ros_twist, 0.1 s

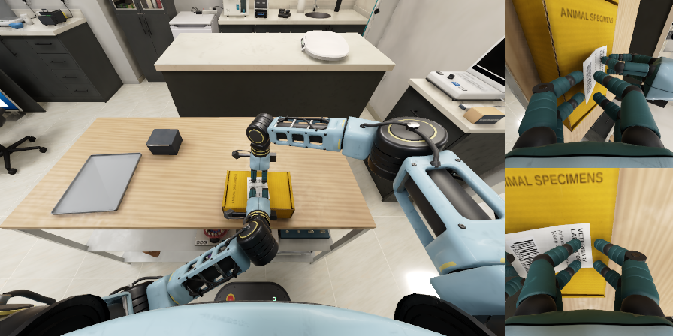R 501 -25 95, -1 0 -100, 100 -5 -1, 17, tips 18 -18 132, 19 15 131, -19 15 131, -19 -20 132. L 395 -21 115, 78 -5 -63, 62 -3 78, 13, tips 19 14 131, 19 -15 132, -19 -14 131, -19 14 131. Base. Head 0 52. Camera 126 0 626, 61 0 -79, 0 -100 0

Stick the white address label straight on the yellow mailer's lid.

right_twist: {linear: {x: -0.005, y: 0.003, z: 0.003}, angular: {x: 0.00, y: 0.00, z: 0.00}}
right_gripper: {position: 0.017}
right_thumb: {thumb_x: 0.000, thumb_y: 0.000, thumb_z: 0.000}
right_index: {index_x: 0.000, index_y: 0.010, index_z: 0.001}
right_middle: {middle_x: 0.000, middle_y: 0.000, middle_z: 0.000}
right_ring: {ring_x: 0.000, ring_y: 0.000, ring_z: 0.000}
left_twist: {linear: {x: -0.005, y: 0.003, z: 0.002}, angular: {x: 0.00, y: 0.00, z: 0.00}}
left_gripper: {position: 0.011}
left_thumb: {thumb_x: 0.000, thumb_y: 0.000, thumb_z: 0.000}
left_index: {index_x: 0.000, index_y: 0.000, index_z: 0.000}
left_middle: {middle_x: 0.000, middle_y: 0.000, middle_z: 0.000}
left_ring: {ring_x: 0.000, ring_y: 0.000, ring_z: 0.000}
cmd_vel: {linear: {x: 0.000, y: 0.000}, angular: {z: 0.00}}
head: {pan: 0.00, tilt: 0.00}
